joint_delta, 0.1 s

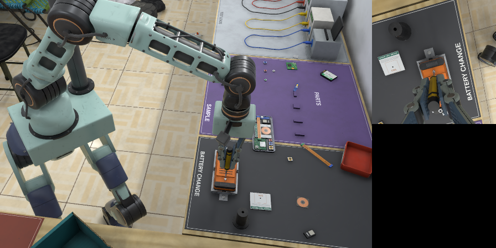R joints -19 34 26 83 -16 67 -90, 472 327 111, 0 -1 -100, -67 -74 1, 13. Torso joints 248. Base. Camera 899 -98 856, -58 39 -72, 56 83 0

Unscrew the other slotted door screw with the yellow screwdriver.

R501501501499501501497487
